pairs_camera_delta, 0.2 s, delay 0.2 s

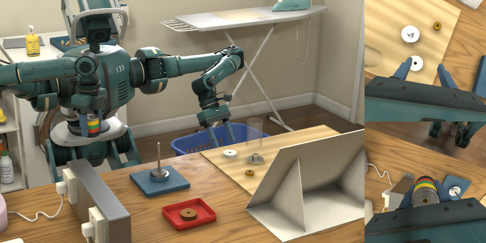R -279 24 1786, 0 93 38, 55 -31 77, 47. L 143 68 2020, 35 93 -9, -78 24 -58, 65. Base. Camera 902, 0 -92 -38

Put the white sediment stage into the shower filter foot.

R: position x=+0 y=+0 z=+0 rotation rx=-0.1 ry=+0.0 rz=+0.0 grip=-8 | L: position x=+9 y=+8 z=+31 rotation rx=+0.4 ry=-2.3 rz=-1.4 | base forward=+0 left=+0 turn_left=+0.0
